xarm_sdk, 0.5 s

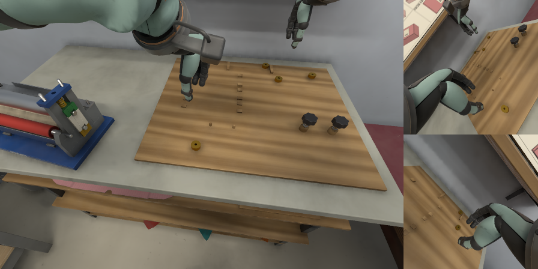R 683 -216 201, 0 0 -100, 99 -12 0, 32, tips 12 17 104, 18 61 105, 3 61 106. L 500 12 199, 0 0 -100, -93 38 0, 31, tips 12 -17 105, 18 -62 106, 4 -61 105. Base. Head 0 34. Camera 233 -1 401, 62 0 -78, 0 -100 0
right.set_servo_cartesian([683.1, -216.5, 200.9, -179.8, -0.2, 83.2])
right.set_gripper_position(333)
right.move_thumb(12.4, 17.2, 104.4)
right.move_index(17.9, 61.3, 105.3)
right.move_middle(3.3, 61.5, 105.5)
left.set_servo_cartesian([500.2, 12.3, 199.0, -179.9, 0.1, -112.2])
left.set_gripper_position(332)
left.move_thumb(12.3, -17.2, 104.7)
left.move_index(17.8, -61.6, 105.6)
left.move_middle(3.7, -60.9, 105.2)
base.move(0.0, 0.0, 0.0)
head.move(0.0, 34.4)

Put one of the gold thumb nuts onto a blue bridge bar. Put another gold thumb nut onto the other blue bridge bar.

right.set_servo_cartesian([739.7, -243.5, 131.5, -179.8, -0.2, 83.1])
right.set_gripper_position(426)
right.move_thumb(12.4, 12.7, 104.4)
right.move_index(17.8, 65.7, 105.3)
right.move_middle(3.3, 66.0, 105.5)
left.set_servo_cartesian([499.3, 13.5, 109.7, -180.0, 0.1, -112.2])
left.set_gripper_position(430)
left.move_thumb(13.2, -12.6, 104.7)
left.move_index(17.8, -66.0, 105.6)
left.move_middle(3.7, -66.3, 105.2)
base.move(0.0, -0.1, 0.0)
